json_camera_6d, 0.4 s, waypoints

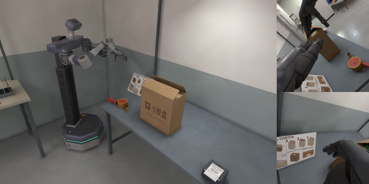R -180 -324 1739, 9 77 63, 100 -5 -8, 96, tips 15 -12 123, 21 104 125, 4 106 126, -12 106 122, -28 105 102. L -270 -383 1942, 13 97 20, -47 -12 87, 30, tips 55 -103 75, 27 -143 96, 4 -153 102, -18 -144 98, -40 -123 86. Base. Camera 996, 2 -89 -46
{"right": {"position": [-0.180, -0.324, 1.739], "rotation": [0.032, -0.638, 0.769, 0.996, -0.046, -0.080], "gripper": 0.096, "thumb": [0.015, -0.012, 0.123], "index": [0.021, 0.104, 0.125], "middle": [0.004, 0.106, 0.126], "ring": [-0.012, 0.106, 0.122], "little": [-0.028, 0.105, 0.102]}, "left": {"position": [-0.270, -0.383, 1.942], "rotation": [-0.873, 0.204, -0.442, -0.471, -0.120, 0.874], "gripper": 0.030, "thumb": [0.055, -0.103, 0.075], "index": [0.027, -0.143, 0.096], "middle": [0.004, -0.153, 0.102], "ring": [-0.018, -0.144, 0.098], "little": [-0.040, -0.123, 0.086]}, "base": [0.000, 0.000, 0.000]}

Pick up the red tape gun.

{"right": {"position": [-0.179, -0.324, 1.740], "rotation": [0.032, -0.638, 0.769, 0.996, -0.046, -0.080], "gripper": 0.096, "thumb": [0.015, -0.012, 0.124], "index": [0.021, 0.106, 0.124], "middle": [0.004, 0.106, 0.126], "ring": [-0.012, 0.106, 0.122], "little": [-0.028, 0.105, 0.103]}, "left": {"position": [-0.269, -0.383, 1.942], "rotation": [-0.873, 0.204, -0.442, -0.471, -0.120, 0.874], "gripper": 0.029, "thumb": [0.056, -0.104, 0.074], "index": [0.027, -0.143, 0.096], "middle": [0.004, -0.153, 0.102], "ring": [-0.018, -0.145, 0.098], "little": [-0.040, -0.123, 0.086]}, "base": [-0.011, 0.113, -0.093]}
